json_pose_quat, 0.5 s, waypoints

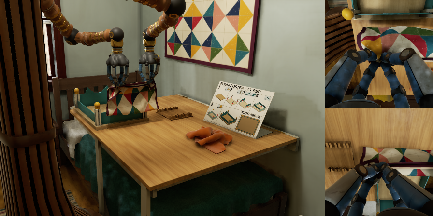R 663 -18 303, 0 0 -100, -54 84 -1, 7, tips 0 -4 179, 10 2 184, -1 22 178, -12 -2 176. L 454 26 304, 1 0 -100, 84 54 0, 8, tips 0 17 175, 17 1 178, 0 -11 178, -12 5 179. Base. Camera -493 -1335 645, 67 69 -29, 72 -69 2
{"right": {"position": [0.663, -0.018, 0.303], "rotation": [0.001, -0.283, 0.959, -0.003], "gripper": 0.007, "thumb": [0.000, -0.004, 0.179], "index": [0.010, 0.002, 0.184], "middle": [-0.001, 0.022, 0.178], "ring": [-0.012, -0.002, 0.176]}, "left": {"position": [0.454, 0.026, 0.304], "rotation": [0.002, 0.478, 0.878, 0.002], "gripper": 0.008, "thumb": [0.000, 0.017, 0.175], "index": [0.017, 0.001, 0.178], "middle": [0.000, -0.011, 0.178], "ring": [-0.012, 0.005, 0.179]}, "base": [0.000, 0.000, 0.000]}

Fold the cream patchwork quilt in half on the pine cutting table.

{"right": {"rotation": [0.002, -0.283, 0.959, -0.002], "gripper": 0.000, "thumb": [0.000, 0.020, 0.161], "index": [-0.038, 0.000, 0.150], "middle": [0.000, -0.012, 0.155], "ring": [0.019, 0.000, 0.154]}, "left": {"position": [0.453, 0.026, 0.304], "rotation": [0.001, 0.478, 0.879, 0.002], "gripper": 0.000, "thumb": [0.000, -0.001, 0.164], "index": [-0.018, 0.000, 0.154], "middle": [0.000, 0.023, 0.152], "ring": [0.024, 0.000, 0.151]}}
